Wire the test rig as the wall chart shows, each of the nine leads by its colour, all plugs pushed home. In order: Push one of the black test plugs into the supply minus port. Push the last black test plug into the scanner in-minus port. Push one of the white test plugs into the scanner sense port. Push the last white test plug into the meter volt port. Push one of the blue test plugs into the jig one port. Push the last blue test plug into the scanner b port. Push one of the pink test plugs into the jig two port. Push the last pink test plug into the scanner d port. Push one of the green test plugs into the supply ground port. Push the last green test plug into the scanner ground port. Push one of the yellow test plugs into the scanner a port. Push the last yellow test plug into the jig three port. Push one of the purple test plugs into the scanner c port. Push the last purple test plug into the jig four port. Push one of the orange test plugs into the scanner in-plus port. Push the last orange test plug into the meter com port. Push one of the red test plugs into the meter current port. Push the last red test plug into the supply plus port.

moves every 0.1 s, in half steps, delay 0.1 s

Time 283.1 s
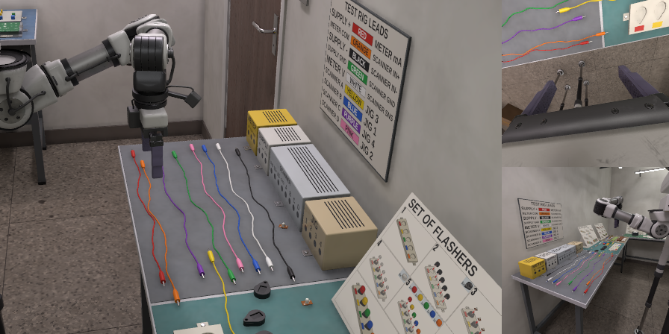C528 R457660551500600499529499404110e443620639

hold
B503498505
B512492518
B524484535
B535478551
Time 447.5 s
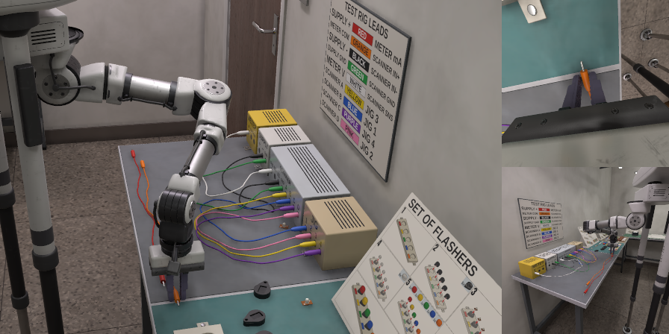C528 R470735536500600500403500474010e483654623

hold
hold
R500490500
R500468500
R502446510500498500500
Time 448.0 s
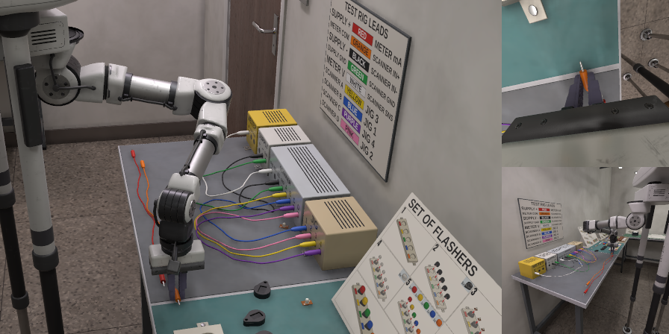C528 R471734536500600500403500474010e483654623

R507436525500492500500
R514444542500486500500e497464548
R517460550500482500500
R522472565501478501500
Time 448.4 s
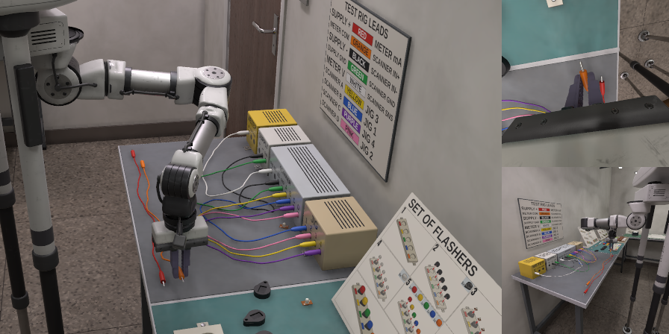C528 R472722542501600500405500468010e483648630

R528480586501472501500
R533486601500466500500e468482603
R535490606500464500500
R536496607501464501500
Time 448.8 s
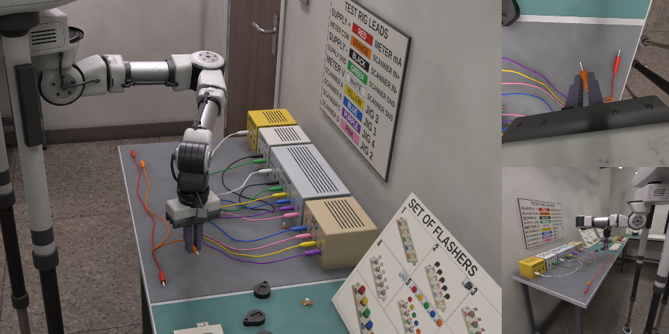C528 R479718561500600500415500448010e478644647

R536500607501464501500
R536500607500462500500e443488589
R536500607500464500500
R536500607500464500500
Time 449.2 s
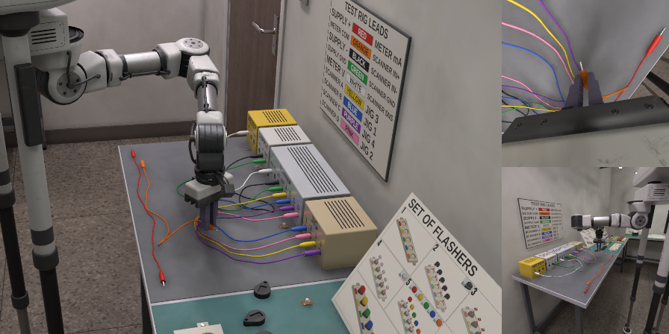C528 R486717584500600500432500427010e467643668

R536502607500464500500
R536500607501464499500e437488562
R536500607503464500500
R536500607501464501500
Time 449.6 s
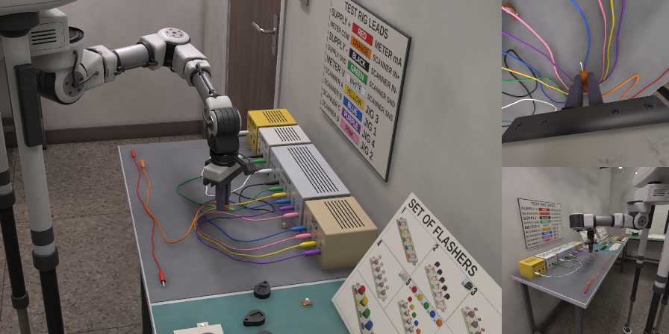C528 R493717606500600500453500412010e453641683

R536498607500464500500
R536500607500464500500e447492536
R536500607500462500500e454492528
R536500607500462500500e458496524
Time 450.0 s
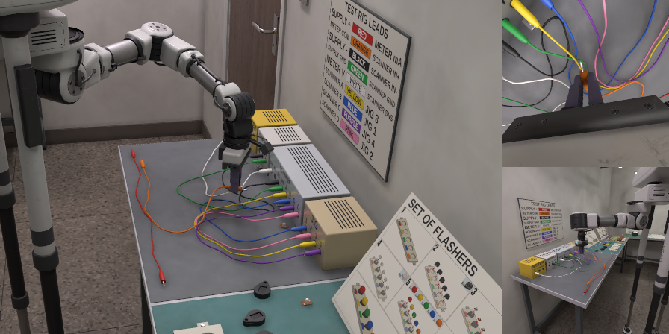C528 R501717629500600499478499402010e441641692

R536500607501464499500e464500519
R536506598501464499500e477502511
R533518583500464500500
R533532559500466500500
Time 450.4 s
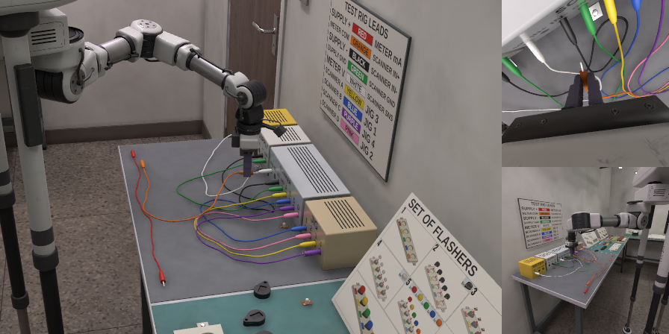C528 R508718651500600499505499400010e433640697

R530544532501470499500
R529540512501478499500
R530522508500488500500
R524508506
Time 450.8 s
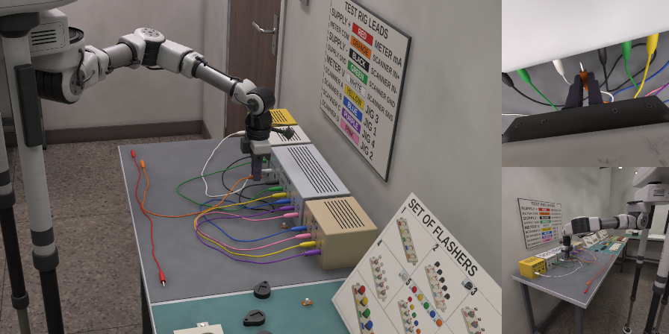C528 R515726657500600500525500403010e435646696

hold
hold
hold
hold
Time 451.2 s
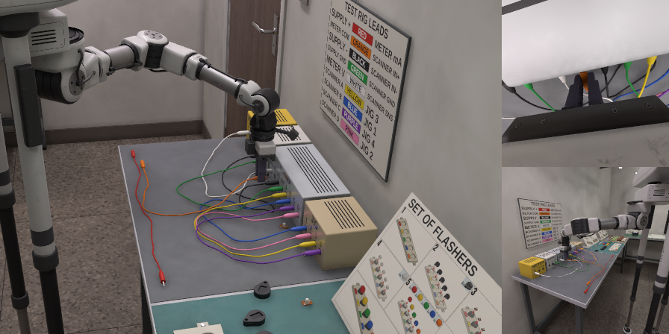C528 R517726658500600499525499403010e437647694

R506500502503500500500
R513498503
R517498505
R517500505e511494494
R519500503
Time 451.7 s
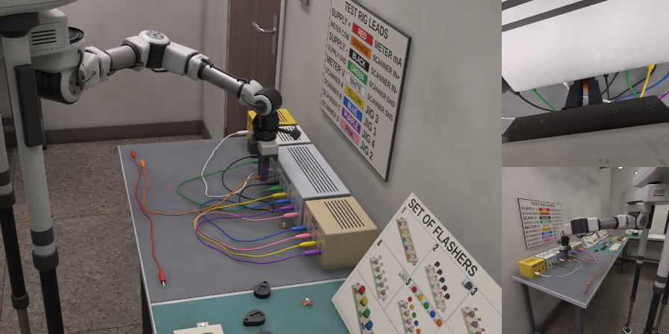C528 R519726659500600501525501403010e438647694

R520500504
R522500506
R523500504
R524500506
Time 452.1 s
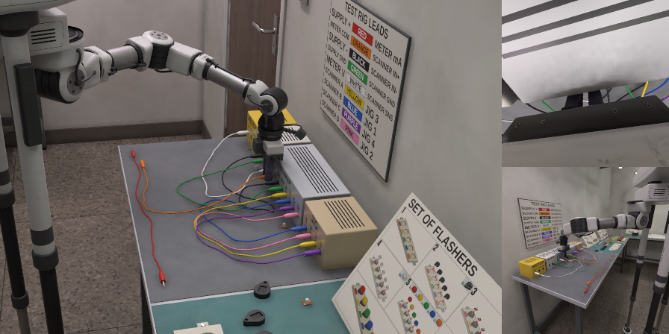C528 R522726659499600500525501403010e441647692

R522500506
hold
hold
R509500502
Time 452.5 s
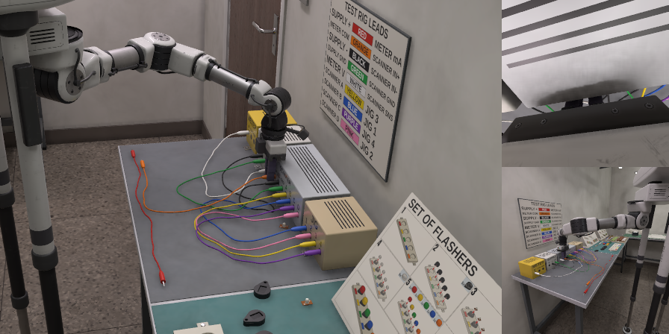C528 R523726660498600500525501403010e443647691

R500500500
R499500499
hold
hold
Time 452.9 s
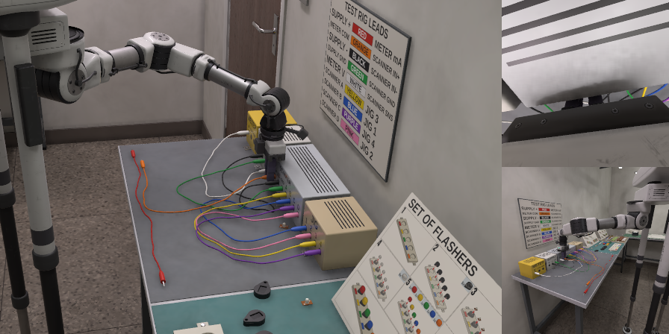C528 R523726660499600501525501403010e442647692

R499500499499500499510
R499500499500500500509
hold
hold
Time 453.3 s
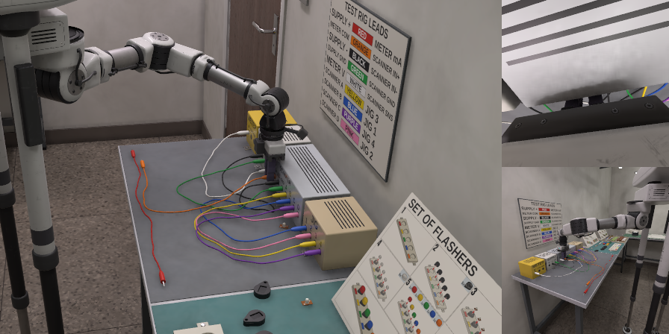C528 R523726659500600500525500403017e441647692

R497488500
R494468500499498499500
R486458498499494499500e485474511
R476462494500488500500e481472513
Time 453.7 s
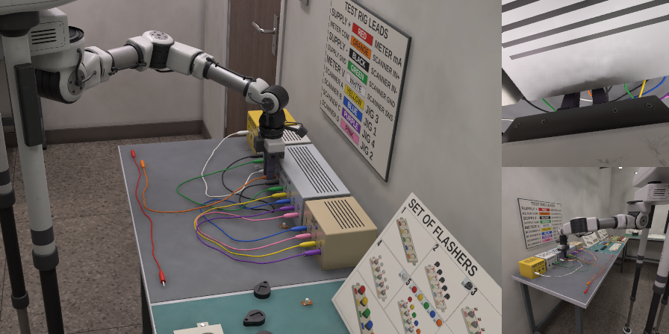C528 R522724659500600500526500403019e441646692

R461474495501480501500
R448482502500474500500
R435488510500468500500
R429494517499466501500e437488529
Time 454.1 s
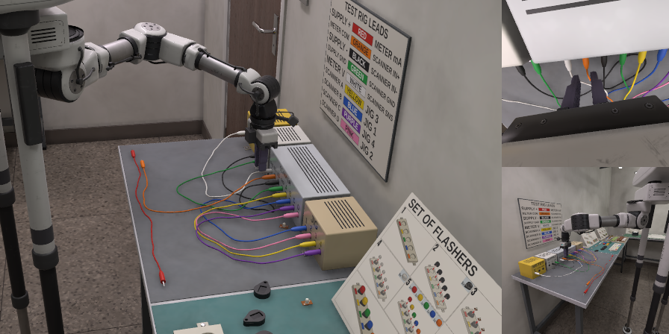C528 R515717659500600501538501408019e434641696

R428500521499464501500e434490527
R426502526499464501500e429492528
R426502526500464500500e428494521
R426502526500464500500e425496519
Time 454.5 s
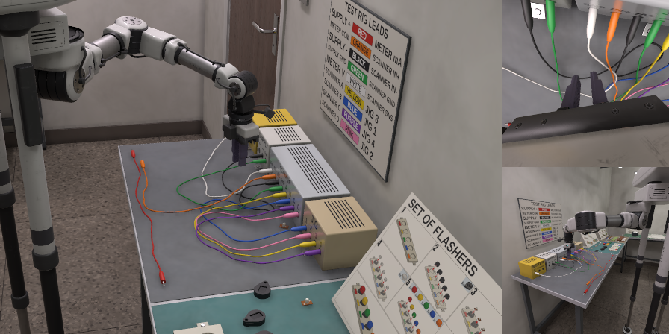C528 R500716663500600500561500421019e420639702

R426500526499464501500e422494516
R426500526499462501500e423492512
R425502524500462500500
R425502524500464500500
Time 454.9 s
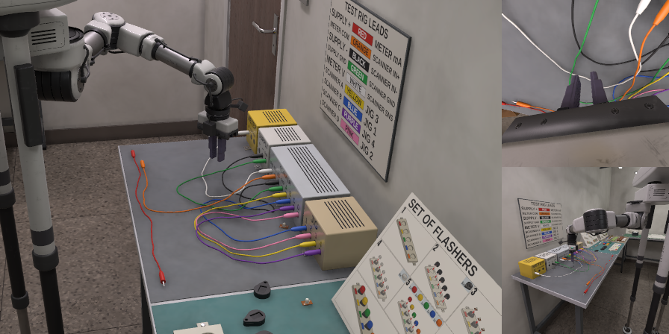C528 R486717668500600500578500437019e404638705

R425500527499464501500
R425500527500464503500
R426502526501464501500e422490492
R426502526500464500500e418490487
